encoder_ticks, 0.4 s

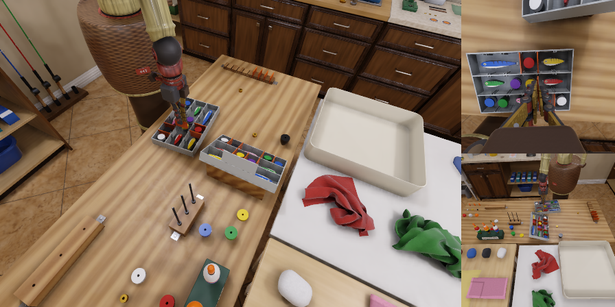R joints -8 23 47 92 0 18 -37, 514 66 86, 0 0 -100, 70 -71 0, 2. Torso joints 419. Base. Camera 1139 -46 707, -52 29 -81, 43 90 5
1961,2310,2579,3091,2051,2258,1625,2,419,0,0,2048

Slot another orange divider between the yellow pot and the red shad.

1960,2318,2580,3085,2052,2255,1625,0,419,0,0,2048
